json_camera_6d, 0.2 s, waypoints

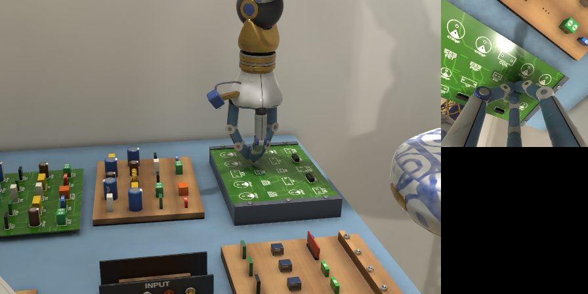R 57 8 1043, -2 92 39, -18 -39 90, 0, tips 0 -7 145, 7 4 146, -7 4 146. Base. Camera 455, 1 -93 -38
{"arm": {"position": [0.057, 0.008, 1.043], "rotation": [-0.984, 0.053, -0.171, -0.178, -0.390, 0.903], "gripper": 0.000, "thumb": [0.000, -0.007, 0.145], "index": [0.007, 0.004, 0.146], "middle": [-0.007, 0.004, 0.146]}, "base": [0.000, 0.000, 0.000]}

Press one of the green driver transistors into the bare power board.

{"arm": {"position": [0.057, 0.015, 1.046], "rotation": [-0.984, 0.054, -0.170, -0.178, -0.389, 0.904], "gripper": 0.003, "thumb": [0.000, 0.004, 0.139], "index": [-0.011, -0.004, 0.134], "middle": [0.012, -0.004, 0.133]}, "base": [0.000, 0.000, 0.000]}
